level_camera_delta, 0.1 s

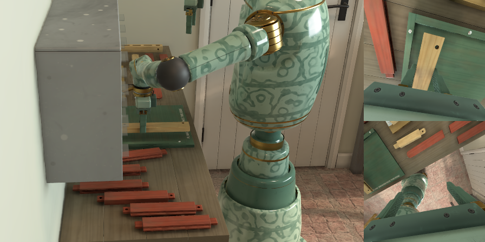R 58 581 2016, 0 100 0, 14 0 99, 110. L -101 816 1601, 0 100 1, -12 -1 99, 39. Base. Camera 867, 2 44 90, 100 -4 0

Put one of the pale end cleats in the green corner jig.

R500500500 L500509497499500500489 B500500500
